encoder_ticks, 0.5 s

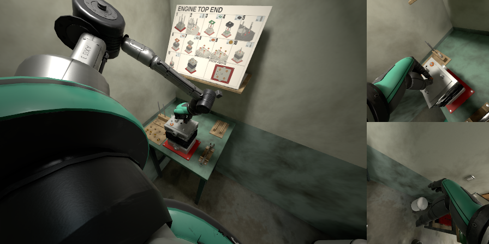R joints 18 73 28 112 78 -103 14, 378 -440 493, 0 0 -100, 100 0 0, 96, tips 15 -12 123, 21 106 124, 4 106 125, -13 107 122, -28 104 102. L joints -56 129 33 121 70 -89 150, 383 344 214, 1 7 -100, -10 -99 -7, 0, tips 15 -41 125, 16 -52 126, 7 -44 64, -10 -42 57, -22 -41 52. Torso joints 405. Base. Head 43 45. Camera 64 55 641, 51 48 -71, 68 -73 -1
2250,2878,2369,3327,2932,878,2207,96,15,-12,123,21,106,124,4,106,125,-13,107,122,-28,104,102,1409,3512,2419,3422,2844,1033,3757,0,15,-41,125,16,-52,126,7,-44,64,-10,-42,57,-22,-41,52,405,0,0,2048,2537,2559

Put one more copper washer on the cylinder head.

2250,2877,2370,3327,2932,877,2207,96,15,-12,123,21,106,124,4,106,125,-13,107,122,-28,104,102,1389,3520,2416,3413,2834,1047,3768,0,18,-51,122,17,-45,124,7,-44,64,-11,-42,57,-21,-41,53,405,0,0,2048,2538,2559
